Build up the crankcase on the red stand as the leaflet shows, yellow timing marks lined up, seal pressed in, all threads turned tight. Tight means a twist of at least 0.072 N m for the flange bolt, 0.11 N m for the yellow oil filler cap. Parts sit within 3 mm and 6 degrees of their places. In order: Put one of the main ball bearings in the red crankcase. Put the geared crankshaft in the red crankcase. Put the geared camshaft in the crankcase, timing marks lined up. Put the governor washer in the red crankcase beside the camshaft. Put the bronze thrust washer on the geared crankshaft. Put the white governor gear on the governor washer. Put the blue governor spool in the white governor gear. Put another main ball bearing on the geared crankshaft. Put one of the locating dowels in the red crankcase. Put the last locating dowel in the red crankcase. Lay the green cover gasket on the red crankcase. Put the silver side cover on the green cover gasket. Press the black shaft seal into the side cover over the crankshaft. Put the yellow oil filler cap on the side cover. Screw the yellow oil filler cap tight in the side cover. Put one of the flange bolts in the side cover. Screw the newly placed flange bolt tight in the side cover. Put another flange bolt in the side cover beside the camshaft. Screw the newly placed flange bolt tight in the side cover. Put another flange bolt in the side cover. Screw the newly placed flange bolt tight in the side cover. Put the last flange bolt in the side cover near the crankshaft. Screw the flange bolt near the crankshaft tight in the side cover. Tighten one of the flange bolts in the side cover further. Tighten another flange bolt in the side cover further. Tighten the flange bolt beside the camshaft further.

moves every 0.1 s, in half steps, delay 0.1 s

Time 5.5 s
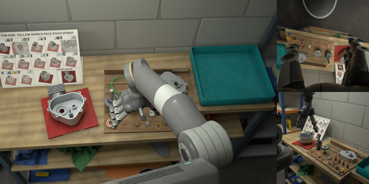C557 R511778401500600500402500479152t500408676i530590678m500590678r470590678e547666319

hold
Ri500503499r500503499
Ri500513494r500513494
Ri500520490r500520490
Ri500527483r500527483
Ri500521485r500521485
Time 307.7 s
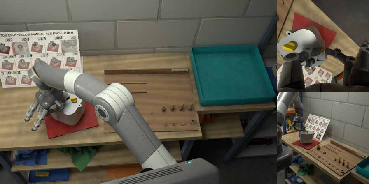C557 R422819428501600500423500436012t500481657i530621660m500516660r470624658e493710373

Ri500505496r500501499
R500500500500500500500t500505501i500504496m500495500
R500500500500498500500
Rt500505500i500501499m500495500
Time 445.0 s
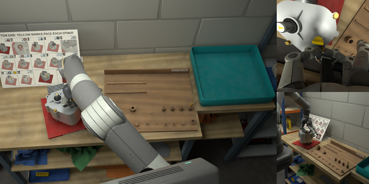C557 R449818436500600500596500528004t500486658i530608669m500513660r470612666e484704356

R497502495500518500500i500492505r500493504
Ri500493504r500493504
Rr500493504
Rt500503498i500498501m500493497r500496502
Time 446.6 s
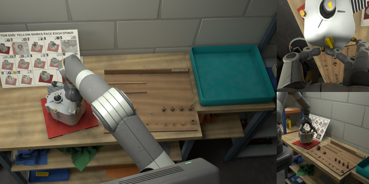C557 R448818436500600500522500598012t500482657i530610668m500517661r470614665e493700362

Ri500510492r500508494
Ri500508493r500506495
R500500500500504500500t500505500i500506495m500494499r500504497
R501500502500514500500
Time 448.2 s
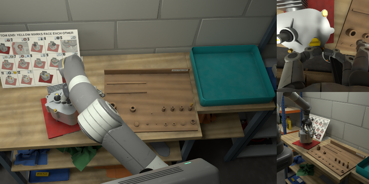C557 R449818437500600500599500516004t500485658i530607670m500512660r470608670e483705355

Ri500493504r500493504
R497500497500496500500t500502499i500499500m500495498r500498501
R497500497500490500500t500499500i500505497m500499500r500503498
R497500497500466500500t500498500m500501500
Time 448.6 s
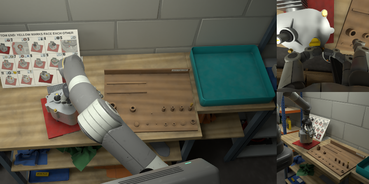C557 R449818437500600501598500518004t500485658i530601674m500512660r470602673e484704355

R499500498500430500500t500497500m500503500
R498500499500406500500t500497500m500503500
R500500500500398500500
R500500500500398500500
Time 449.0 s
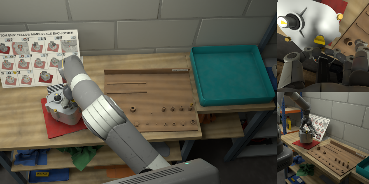C557 R448818436500600501574500567010t500483658i530606671m500516660r470606671e489702359

R500500500500400500500t500499500i500508494r500509494
R499498502500424500500i500513491r500513491
R499500502500464500500i500514490r500513490
R500500500i500510492r500509492
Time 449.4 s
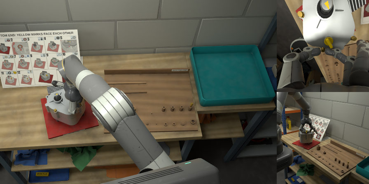C557 R448818436500600501519499598011t500482657i530616664m500516660r470616664e493700363

Ri500506495r500506495
Ri500503497r500504496
Rt500505501m500495500r500502498
R502500501500504500500r500501499
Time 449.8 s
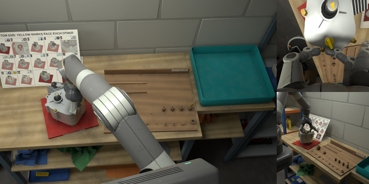C557 R448819436500600501518499598011t500482658i530622659m500516660r470623658e493700363

R502500501500506500500t500505500m500495500
R500500500500506500500t500504500m500500499
R500502500500530500500t500501499i500503497m500496498r500499501
R500502500500568500500t500502497i500500499m500494496r500494505
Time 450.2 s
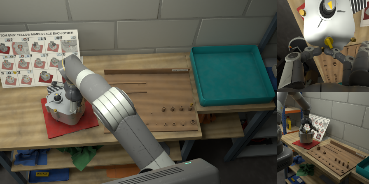C557 R448818436500600501525499597004t500486659i530621660m500513660r470625657e493700362

R502502501500592500500i500498501m500494497r500493506
R501502498500600500500i500498501r500492506e467514477
R501500498499602502500t500503498i500499500m500494498r500492506
R501500498499602502500t500504498i500501500m500493497r500492506
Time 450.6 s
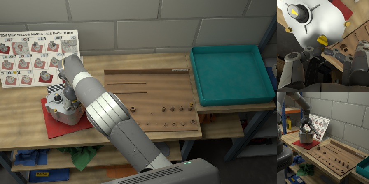C557 R448819437500600501581500558004t500485657i530613666m500512660r470616663e487703358

R499500498500578500500i500501499m500492497r500492505
R499502498500534500500i500499500m500492496r500492505
R499502498500506500500t500505497i500495503m500491495r500492505
Ri500492505r500492505
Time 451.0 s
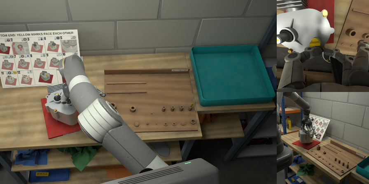C557 R449819437499600501599500516004t500485658i530612667m500512660r470607670e484704355

Ri500492505r500492504
R499500498500496500500t500503499i500498501m500495498r500498501
R499500498500490500500t500499500i500505497m500499500r500505497
R499500498500466500500t500498500m500501500
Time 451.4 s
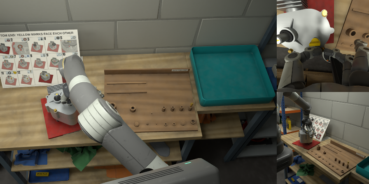C557 R449818437500600501598500518004t500485658i530605671m500512660r470600674e484704355

R499500498500428500500t500497500m500503500
R498500499500404500500t500497500m500503500
R498500501500400500500
R499500502500400500500m500502500
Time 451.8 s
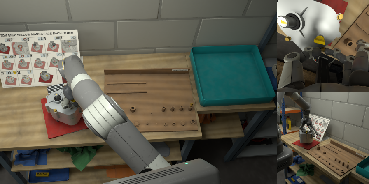C557 R448819436500600501574500568010t500483658i530610668m500515660r470605671e489702360

R500500500500400500500t500499500i500507495m500501500r500510494
R500498500500424500500i500510492r500513491
R502498501500464500500i500511492r500514490
R500500500i500508494r500510492
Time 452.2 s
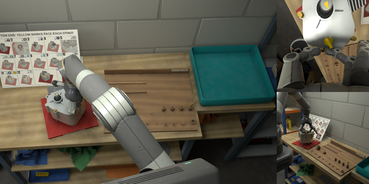C557 R448818436500600501519500598011t500482658i530618663m500516660r470615665e494700363

Ri500505496r500507495
Ri500502498r500504497
Rt500505500i500501499m500495500
R502500501500502500500r500501499
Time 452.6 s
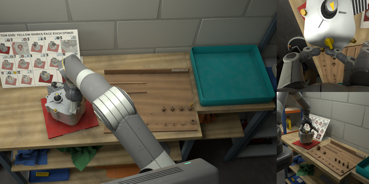C557 R448819436499600500518500598011t500482658i530623659m500516660r470625657e494700363

R502500501500504500500m500495500
R500500500500508500500t500499500m500495500
R500502500500530500500t500501499m500497498r500501499
R500502500500568500500t500503497i500498501m500494496r500498502e474508482
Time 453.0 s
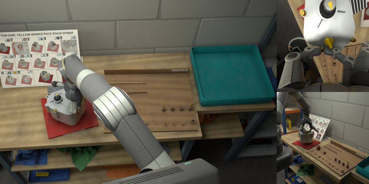C557 R448818437500600501525500597004t500484658i530623659m500512661r470623659e493701363

R501502498500594500500i500495505m500496497r500495505
R501502498500600500500t500503498i500495504r500495504
R501500498500600500500i500497503r500495504
R499500496500600500500t500503498i500495504m500494497r500493505
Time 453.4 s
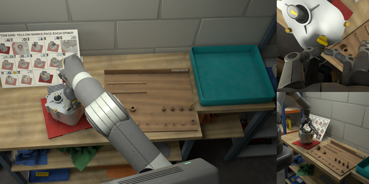C557 R448819437500600500581500558004t500485657i530617664m500512660r470617663e486703358

R499500496500578500500t500504498m500493496r500493505
R499500498500536500500t500505498i500495503m500492496r500493505
Ri500496502m500491496r500493505
Ri500497502r500494504
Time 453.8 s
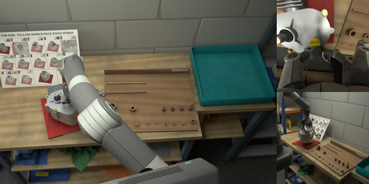C557 R449819437500600500599500516004t500485657i530611668m500512660r470610669e483704355

Ri500492505
R499502498500496500500t500502499i500496502m500495498r500500499
R499500498500490500500t500499500i500502499m500499500r500503498
R499500498500466500500t500498500i500505497m500501500
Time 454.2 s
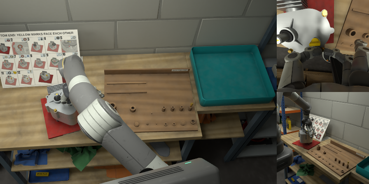C557 R449819437500600501598500518004t500485658i530605672m500512660r470605672e484704355

R498500499500430500500t500497500m500503500
R498502499500406500500t500497500m500503500
R499500502500398500500
R499500502500398500500m500502500
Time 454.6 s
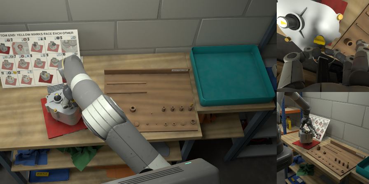C557 R448819436500600501574500568010t500482658i530609669m500515660r470608670e489702359

R500500500500400500500i500503498r500503498
R500498500500424500500i500509493r500509493
R500498500500466500500i500511491r500512491
R500500500i500510492r500511491
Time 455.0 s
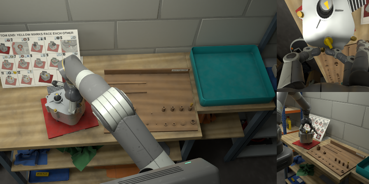C557 R448819436500600501519499598012t500482657i530615665m500517660r470614666e493700363

R500502500500500500500i500507494r500508494
Ri500504496r500505496
Ri500503498
R501500498498506499500t500505501m500495500r500501499
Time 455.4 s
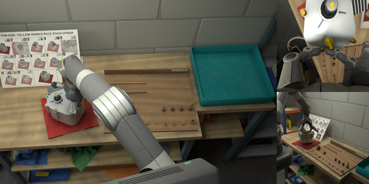C557 R448819436500600501518499598012t500482657i530623658m500517660r470624657e493700363

R500500500498514499500
R500500500500516500500m500495500
R502498501500512500500t500499500m500495500
R502500501500530500500t500501499i500499501m500496498
